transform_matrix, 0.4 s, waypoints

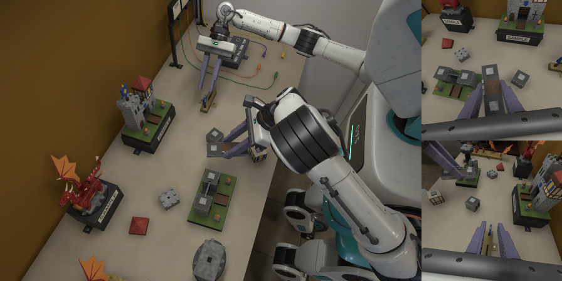R 591 -225 951, 4 72 -70, 100 -4 1, 29. L 445 -7 950, 54 20 -82, 34 -94 0, 44. Base. Camera 349 446 1715, 17 -51 -84, -95 -31 0
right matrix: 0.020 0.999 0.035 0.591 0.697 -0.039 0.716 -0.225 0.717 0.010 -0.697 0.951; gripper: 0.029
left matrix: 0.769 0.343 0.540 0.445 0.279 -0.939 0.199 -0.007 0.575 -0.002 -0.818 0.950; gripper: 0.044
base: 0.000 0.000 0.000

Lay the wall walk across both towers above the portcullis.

right matrix: 0.020 0.999 0.035 0.591 0.696 -0.039 0.716 -0.225 0.717 0.010 -0.697 0.951
left matrix: 0.578 0.708 0.406 0.454 0.578 -0.706 0.409 0.043 0.576 -0.002 -0.817 0.958; gripper: 0.034
